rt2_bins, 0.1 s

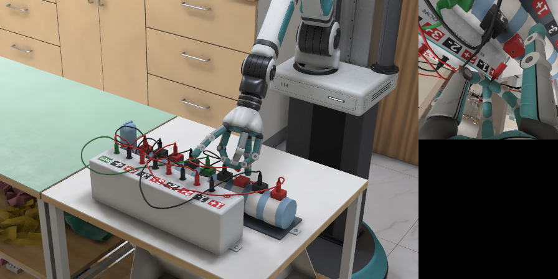R 733 134 151, 58 10 -81, 14 96 22, 0, tips 0 -7 135, 101 -33 139, 5 5 135, -7 5 136, -99 -32 139. Base. Camera 1972 957 1006, -72 -52 -46, -59 81 1

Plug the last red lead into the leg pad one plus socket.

0 128 128 127 128 128 128 254 128 128 128 128 128 128 128 128 128 128 128 128 128 128 128 128 128 128
